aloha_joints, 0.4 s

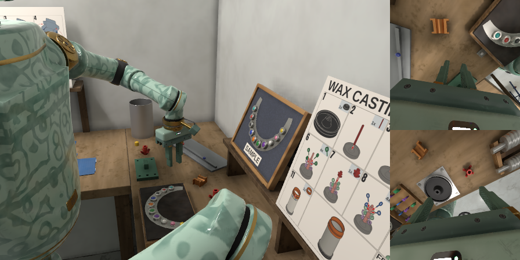R joints 61 59 -58 103 112 -116 81, 456 -341 962, 0 0 -100, -8 -100 0, 110. L joints 45 67 -60 120 97 -100 30, 364 320 894, 0 -1 -100, -77 -64 0, 27. Torso joints 366. Base. Camera 417 -594 1394, 2 92 -39, 100 -1 1
[0.786, 1.175, -1.045, 2.099, 1.694, -1.753, 0.525, 0.25, 1.059, 1.034, -1.013, 1.798, 1.961, -2.028, 1.418, 1.00, 0.366, 0.000, 0.000, 0.000]

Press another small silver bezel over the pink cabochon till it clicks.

[0.714, 1.362, -0.974, 1.929, 1.744, -1.558, 0.169, 0.25, 1.059, 1.034, -1.013, 1.797, 1.961, -2.029, 1.418, 1.00, 0.366, 0.000, 0.000, 0.000]
